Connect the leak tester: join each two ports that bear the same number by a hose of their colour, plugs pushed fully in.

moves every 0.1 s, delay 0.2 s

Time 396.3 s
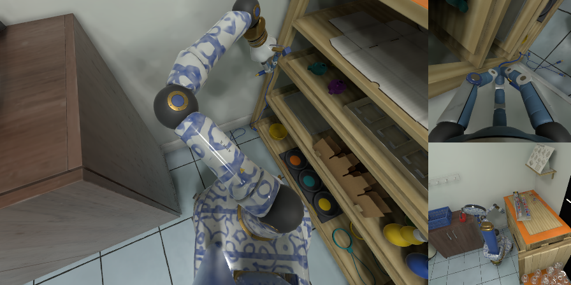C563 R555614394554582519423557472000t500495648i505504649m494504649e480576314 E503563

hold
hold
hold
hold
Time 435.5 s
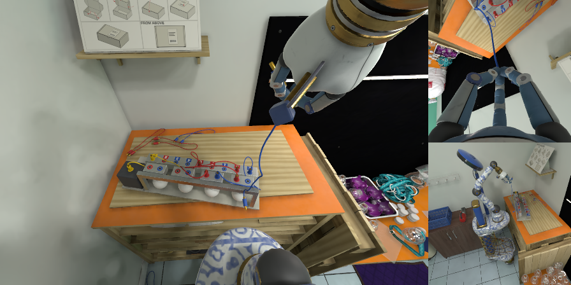C545 R533537318506582557463449578000t500495648i505504649m494504649e538542224 E497546

hold
hold
hold
hold
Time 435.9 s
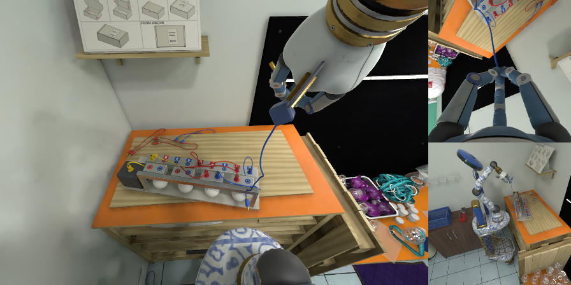C545 R533537318506582557463449578000t500495648i505504649m494504649e538542224 E497546

hold
hold
hold
hold
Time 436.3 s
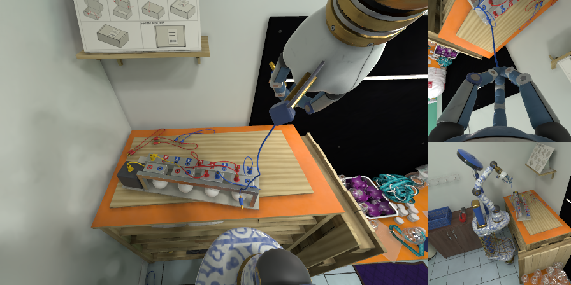C545 R533537318506582557463449578000t500495648i505504649m494504649e538542224 E497546

hold
hold
hold
hold
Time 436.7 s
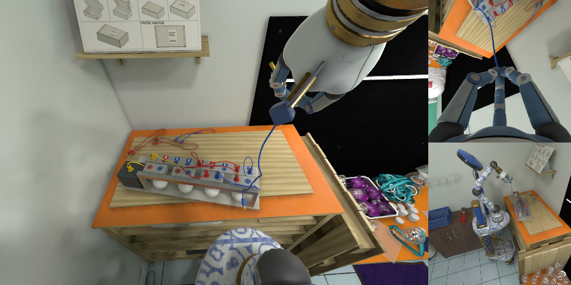C545 R533537318506582557463449578000t500495648i505504649m494504649e538542224 E497546

hold
hold
hold
hold
